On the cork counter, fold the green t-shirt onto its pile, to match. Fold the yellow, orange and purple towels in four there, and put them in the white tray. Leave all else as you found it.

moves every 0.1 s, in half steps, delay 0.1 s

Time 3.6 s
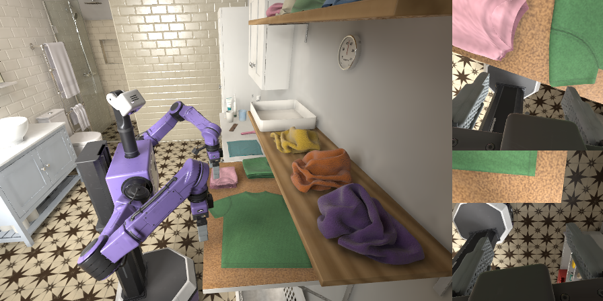C528 R473647392500600500525500403094e410634355 L478660494500600500525500403094e430601563

hold
R499494501500498497500 L494492508501496499500
R497488506503496492500 L485478522503492497500
R492476510506494486500 L474460540503484494500
R489466515507492481500 L462444556505478493500
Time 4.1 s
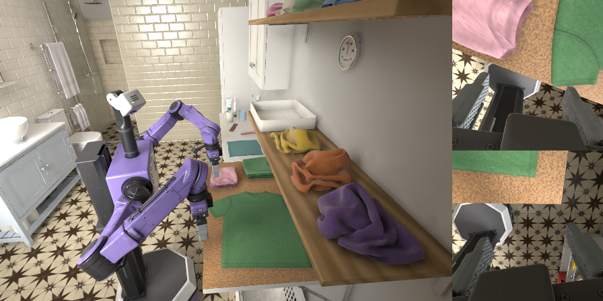C528 R473646392503600501526500403094e410634355 L477658497501600501528501404094e429600564

R488460516510492478500 L455434567505474493500
R488458516508490476500 L451430571506474492500
R489458515510490475500 L452430570506472492500
R488458516510490475500 L452430570506472492500
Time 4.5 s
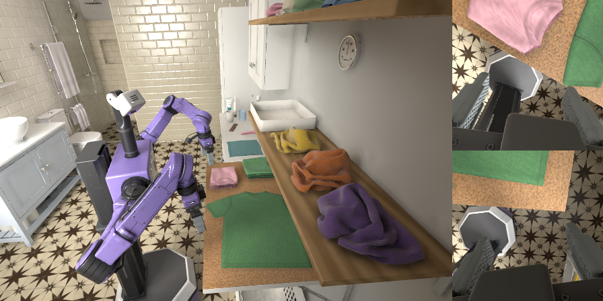C528 R471639395517598507531501405094e408637354 L469647508506600504542501409094e419594573

R488458516510490475500 L452430570506472492500
R489458518511490477500 L452430573507472493500
R489458518510490478500 L452430573507472493500
R489456518510490478500 L452430573507472493500
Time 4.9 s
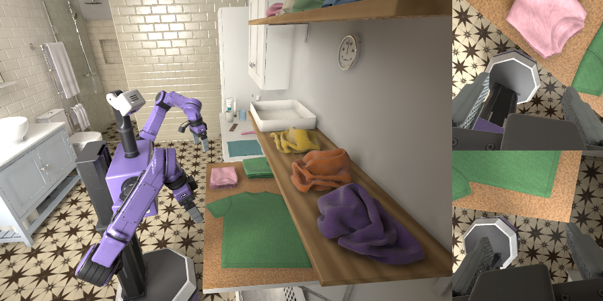C528 R469632398531594515538502407094e407641354 L461634520510599509557502418094e406590581

R488456516508490476500 L451430571506472492500e435494532
R488456516510490475500 L451430571506472492500e447504534
R488456516510490475500 L451430571507472493500e450506531
R489456518510490475500 L452430573507472493500
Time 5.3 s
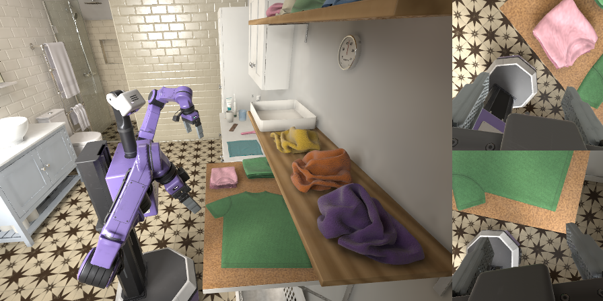C528 R467623401545586523544501410094e407644354 L451620535514598515572501430094e392589589

R489460515510492478500 L456436564507474493500
R489468512508492482500 L462446553506478495500
R493478507505494488500 L474464534504486496500e470498503
R498488504 L488482519
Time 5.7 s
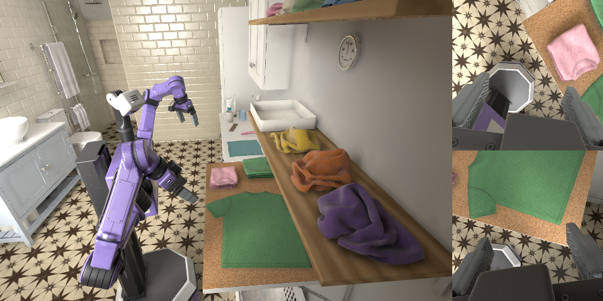C528 R465616403553579530549500413094e408645354 L444610544516597520580499441094e382588590

R501496501
hold
hold
L499498499
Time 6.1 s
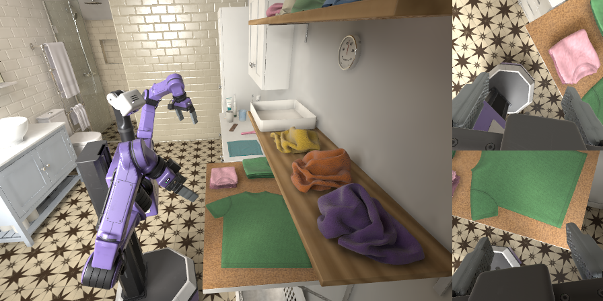C528 R465616403554579530549500413094e408645354 L444610545515597521581500441094e382589591

R499496501 L499496499
R500490500e503490500 L500488500e501486499
R501476501e503478500 L500478500e500474500
R500464500e500464500 L500464500e500460500
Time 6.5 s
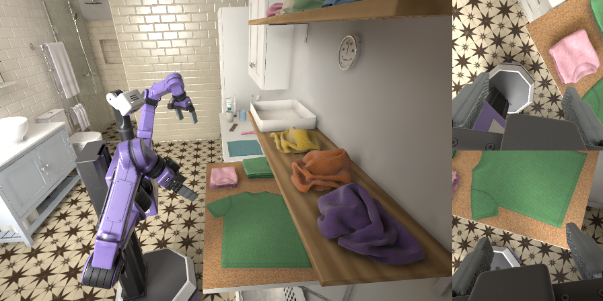C528 R465615403554579530549500413094e409645354 L444609545515597521581500441094e382588590

R499450501e503452500 L500452500e500452497
R499440501e508444500 L500440500e497446494
R500438500e508442500 L500438500e499446496
R501442499e506444500 L500442500e499446496
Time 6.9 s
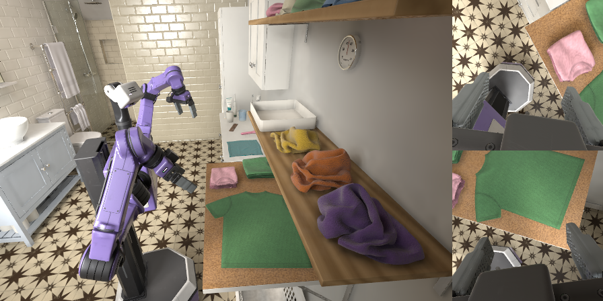C528 R465606404554579530549500413094e410637354 L444600545515597521581500441094e382580590

R500446500e503448500 L500446500e500448497
R500450500e500452500 L499452501e500450500
R499452501e500452500 L499452501e501450501
R500450500e497450500 L499450501e501450501
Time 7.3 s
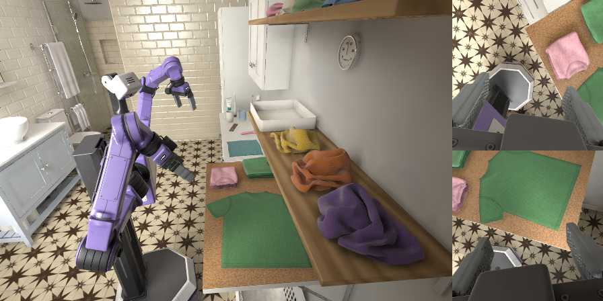C528 R465595403554579530549500413094e411625354 L444589545515597521581500441094e382569589

R500448500e500448500 L500448500e501448499
R500448500e500448500 L500448500e500448497
R500450500e500450500 L500452500e500450500
R500452500e497452500 L500452500e501450501
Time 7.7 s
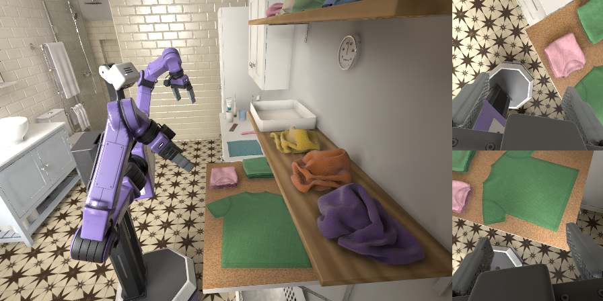C528 R465586403554579530549500413094e411616354 L444580545515597521581500441094e382559589

R500450500e500450500 L500450500e501448501
R499448501e500448500 L501448501e501446499
R499446501e500446500 L500446500e501446499
R500446500e500446500 L500446500e501448499
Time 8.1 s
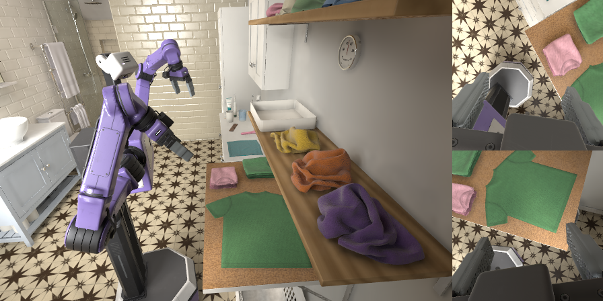C528 R465578403554579530549500413094e411609354 L444572545515597521581500441094e382552589

R500450500e497448500 L500448500e500450500
R500456500e494454500 L500456500e501452501
R500464500e489460499 L500466500e504458507
R500476500e492474500 L499478501e504470507
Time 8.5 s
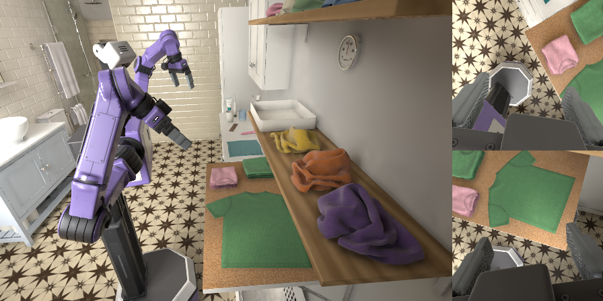C528 R465569403554579530549500413094e410598354 L444562545515597521581500441094e382542590

hold
hold
hold
hold
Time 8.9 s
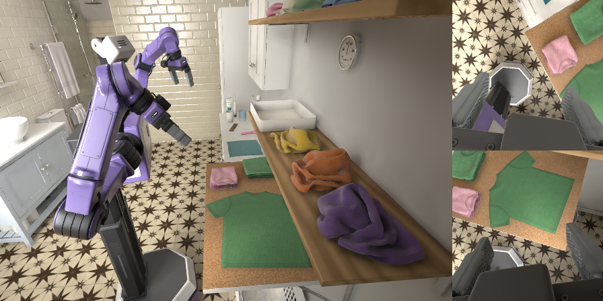C528 R465567403554579530549500413094e409597354 L444561545515597521581500441094e382540591

hold
L500498500
R501498499500502500500 L500498497500502500500
R505500493501508501500 L505498490501508499500
R511502488500514503500 L511500479501518499500
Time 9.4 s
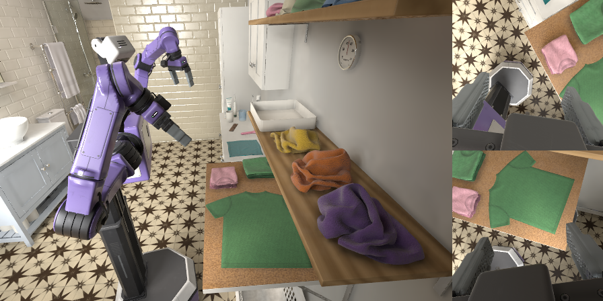C528 R465567403554579530549500413094e409597354 L444561545516597521581500441094e382540590

R517504480498522504500 L517500468502528496500
R521504476498526504500 L519500461502534496500
R524504473498530504500 L521498460503536494500
R521504473500530503500 L521498460503536494500
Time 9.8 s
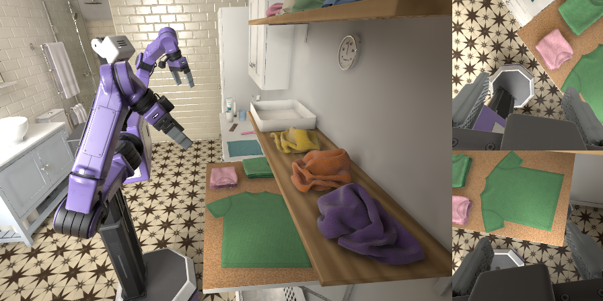C528 R468568400555580522537500407094e409596354 L447561539521596519569499428094e385539589

R521504473498530504500 L522498459503538494500
R521504473500530506500 L521500457502538496500
R521504473500530506500 L521500457502538496500
R521504473498530504500 L521500457503538494500
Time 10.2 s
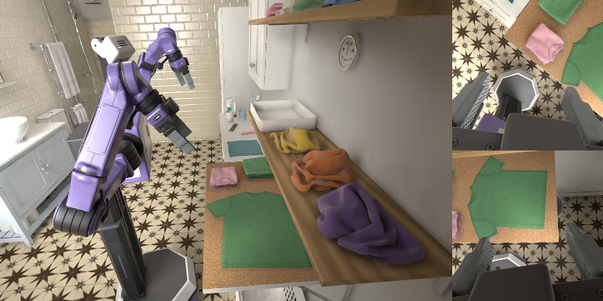C528 R472569395556582511519501402094e410594354 L450561532528595515551499414094e389539587

R521504473498528504500 L521500457503538494500
R521504473498528504500 L519498459502538493500
R520504474498528504500 L519498459500538494500
R520504474500528503500 L519498461502534496500
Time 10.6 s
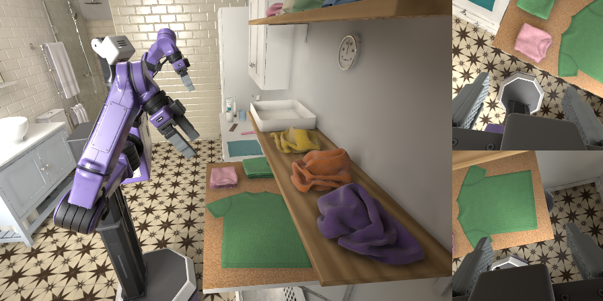C528 R476570389554584500499501400094e411591354 L455561523535593509527499404094e394539585

R517506480500524503500 L516500467502530496500
R512506484501518501500 L513500475500522497500
R506504492 L505500485
L500498494500504500500
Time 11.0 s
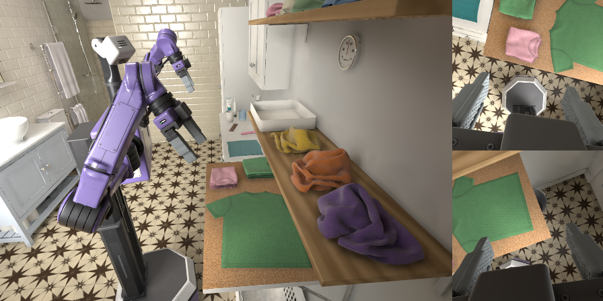C528 R479571386553585494487501401094e413591355 L457561519537593504512500401094e396539584

hold
hold
hold
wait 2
B500500495
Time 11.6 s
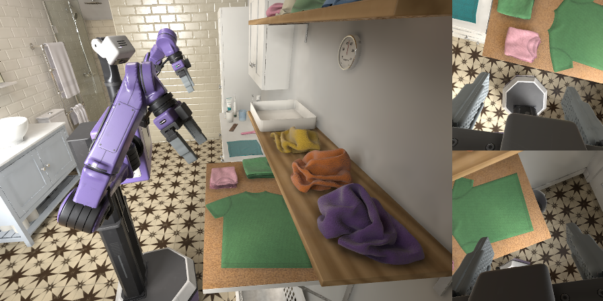C528 R479571386553585494486501401094e413591355 L457561518537593504512500401094e397539584

B500500484
B500500469
R499500496 L500500497 B500500456
R497500494 B500500445
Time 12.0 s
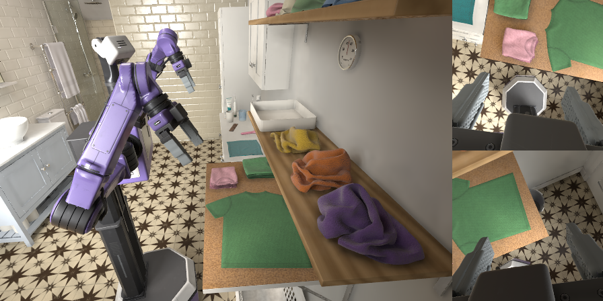C528 R473571381553585490481501402094e403591352 L459561514537593502506500400094e404539582

B500500435
L500500497 B500500427
R497500500 L499500499500502500500 B500500422
B500500420
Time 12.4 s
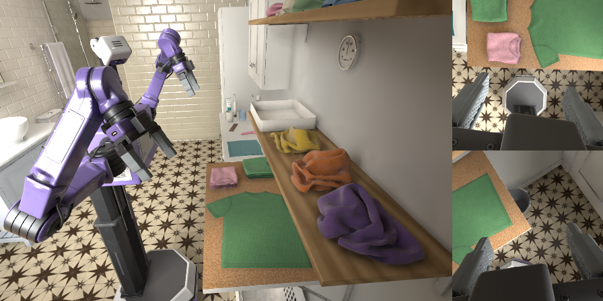C528 R455571365550585482465501406094e384591349 L463561499537593496490500401094e418539576

B500500420
B500500423
B500500429
B500500437
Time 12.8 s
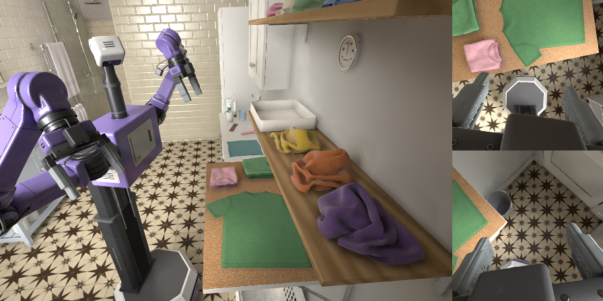C528 R423571348544585470443501418094e347591351 L464561476535593487464500407094e443539560

B500500447
R501498501499500501500 B500500458
L503500503 B500500472
R504500502 L503500503 B500500486
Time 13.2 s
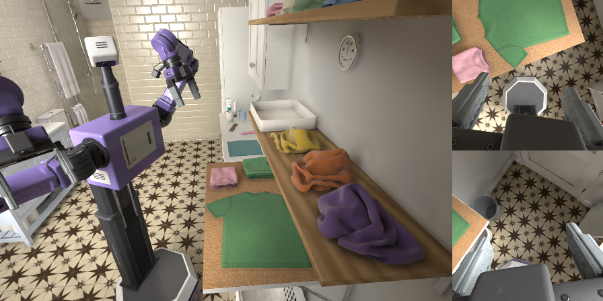C528 R405571343540585465433501426094e333591355 L462561464533593482452500412094e451539552

R506500503 L503500506500498500500
L501500504
hold
hold
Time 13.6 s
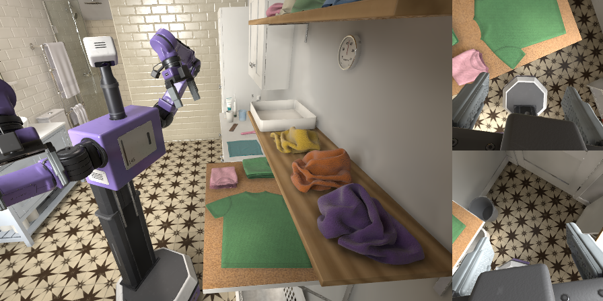C528 R402571342539585463431500428094e330591356 L462561462532593482451500413094e452539550

hold
R511514506499492501460 L500514500499494501460
R525530513498484504460 L504532502498486504460
R543548523497472508464 L508554503497476506460
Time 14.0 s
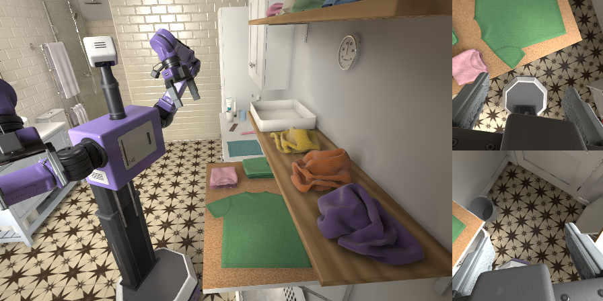C528 R403572343539585464432500426061e331592355 L462562462532593482453500412067e453539551

R552562528497466511500 L514568504497468506486
R559570533495462512500 L514578504497464506500
R559572533494460511500 L511580503495464507500
R559572533495460510500 L508580503497464508500
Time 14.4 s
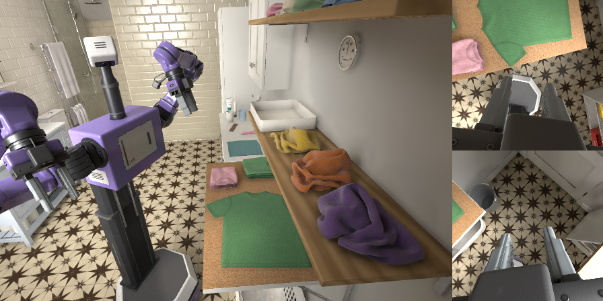C528 R412583348540586470449493414040e332595354 L464574463532594487471497405040e457542551

R559572533497460511500 L508578503497464508500
R559572533497460511500 L510578505495464507500
R559574533497460511500 L511578503495464507500
R559574533495458510500 L511580503495464507500
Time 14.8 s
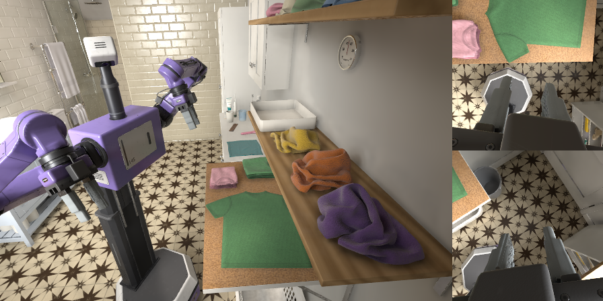C528 R421594353540588476469489406040e333596354 L466586463531595491490494401040e460545550

R558572534495460510500 L508578503495464507500
R558572534495460512500 L508578503495464507500
R558572534495460512500 L510578502495464507500
R559574533497460511500 L510580502497464508500
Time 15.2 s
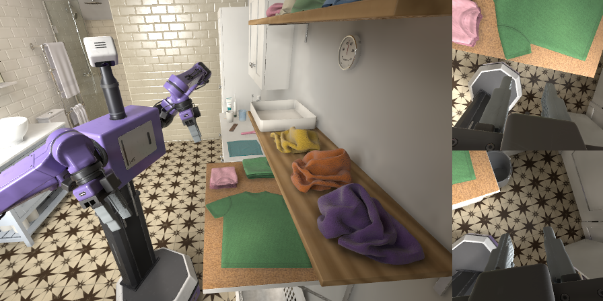C528 R433609360539591484498484401040e339595351 L468602464528596495516491402040e466551549

R559574533495460510500 L510578502495466507500
R558574531495460510500 L508578503495466507500
R556572533495460510500 L508578503495464507500
R556572533497460511500 L508580503495464507500
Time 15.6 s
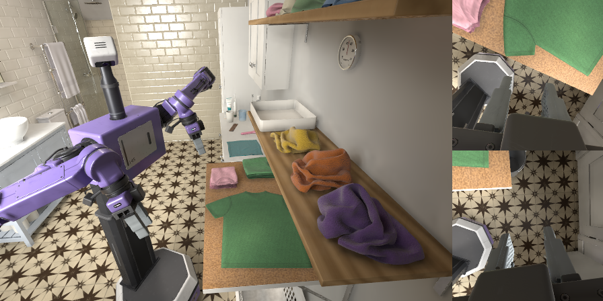C528 R444622365535593491523482404040e348594348 L469616464524597499537489408040e471556547

R556572533497460511500 L508578503495464507500
R558574531495460512500 L510578502495464507500
R558572531494460511500 L510578502495464507500
R558572531495460510500 L508580503495464507500
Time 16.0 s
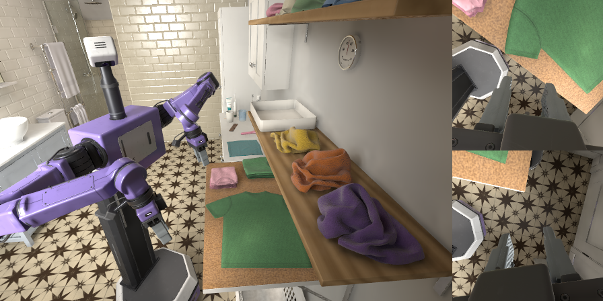C528 R454635371530595496547482414040e360594346 L471631464520598501558489419040e475563544

R556572530495460510500e578516497 L508578503495464507500
R555574531497460511500 L508578503495464507500
R555574531497460511500 L510578502495464507500
R558572531497462511500 L510578502495464507500
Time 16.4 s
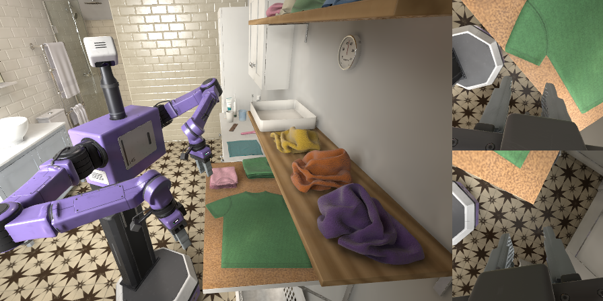C528 R464648377523597500569484429040e375596346 L472645465515599503575491434040e479570543

R558572531495462510500 L508578500495464507500
R556572530494460511500 L507578502495466507500e518558500
R556574530494460511500 L507578502495466507500e517560501
R556572530497460511500e582536531 L510578502495464507500e514556501
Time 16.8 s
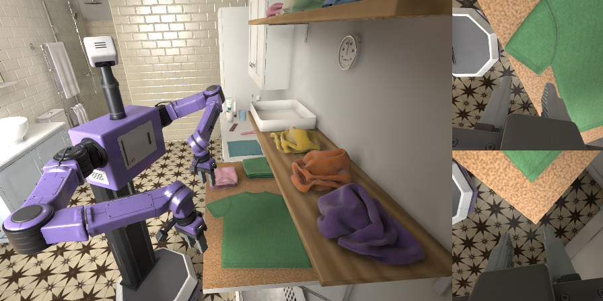C528 R473660382517599502583487446040e386599348 L474657465511599503586492450040e482577542

R556574530497460511500e579542537 L510578502495464507500
R556572530495460510500 L510580502495464507500
R556574530495462510500 L508578500495464507500
R556572530495462510500 L508578500495464507500
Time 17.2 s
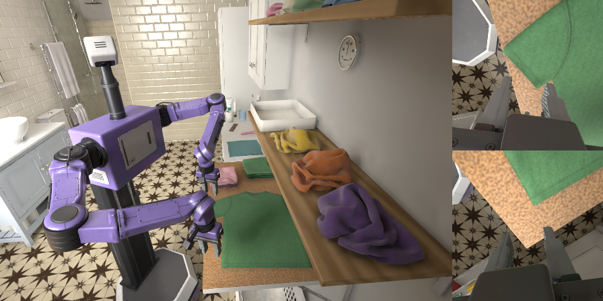C528 R483673387509600503595493469040e401605355 L476671465506600503596496471040e484587541

R554570530495462510500 L508576500494466505500
R548560527495466510500 L507566502494470505500
R537548520497474508500 L506552500496476504500
R522528512498486504500e527524533 L503530500497486503500
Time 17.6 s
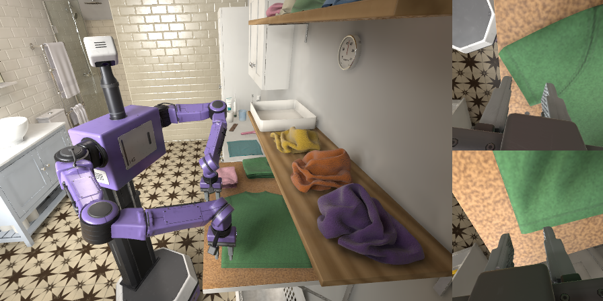C528 R493686392501600500600499494040e416611367 L477686465501600500600499494040e484598541

R508514506500494500500
hold
hold
hold
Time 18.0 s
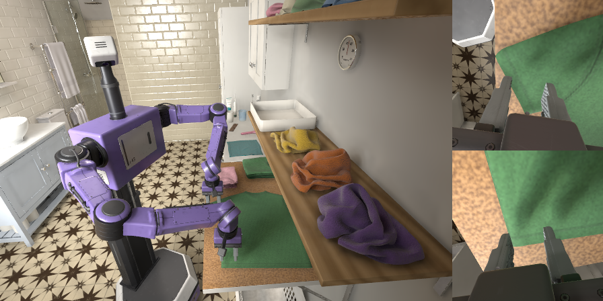C528 R495689393500600500600500499040e417614369 L477689465500600500600500498040e484599541

R500508500 L501508501
R500518500 L501516501
R500524500 L500522500
R500524500 L500522500501500499500
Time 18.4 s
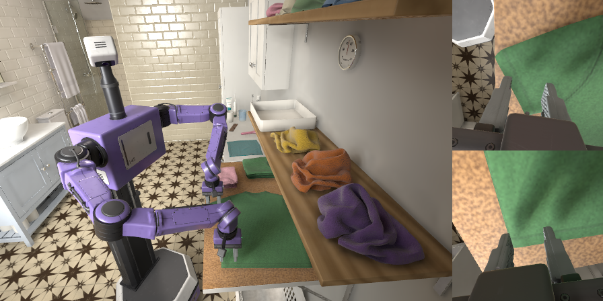C528 R495691393500600500600500499040e417615370 L478691465500600500600500498040e484600541

hold
R500508500 L500508500
hold
hold
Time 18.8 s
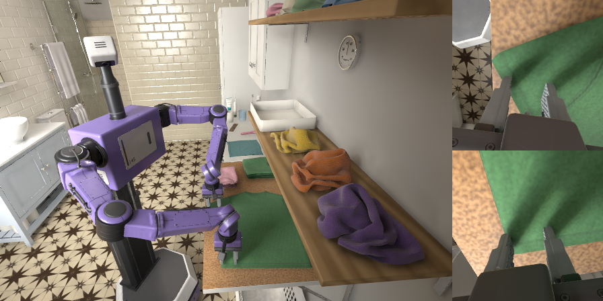C528 R495693393500600500600500498040e418615370 L478693465500600500600500498040e485601540

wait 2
R500502500 L500502500
R500504500 L500504500
R500506500 L500506500
R500508500 L500506500
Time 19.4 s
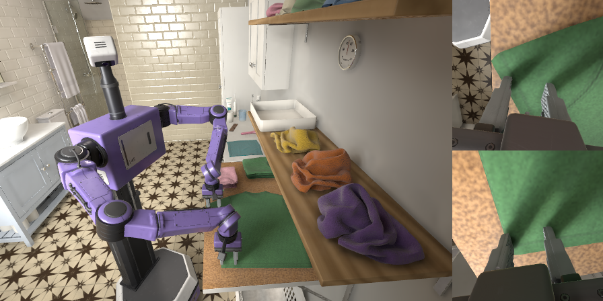C528 R495694393500600500600500498040e418616370 L478694465500600500600500498040e485601540

R500508500 L500506500
R500508500 L500506500
R500508500 L500506500
L500506500
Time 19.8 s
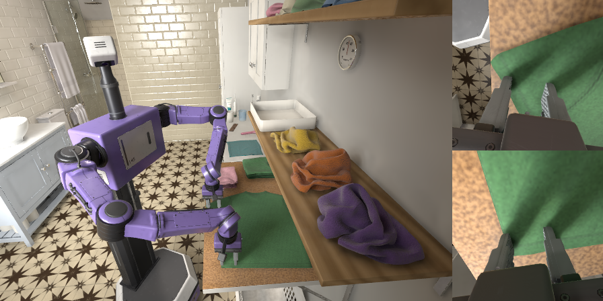C528 R495695393500600500600500498040e418616371 L478694465500600500600500498040e485602539

R500506500 L500506500
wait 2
R500506500499502501497 L500506500500498500497
L500506500500498500496
R499506499500500503497
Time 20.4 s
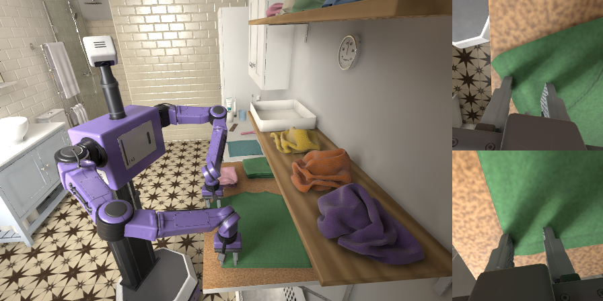C528 R495695393501600500600499498037e418616371 L477695465500600500600500498037e485602539

R499506499501500501500 L501504501500500500497
R499506499501500501497
L501506501500500500497
R497508500501500501497
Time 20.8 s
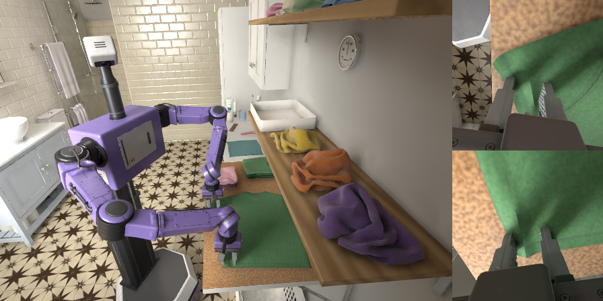C528 R495695393500600500600500498032e418616371 L477694465500600500600500499034e484602540

L500506500500500500497
R499506499500500500497
L503504500500500500497
R500506500500500503497
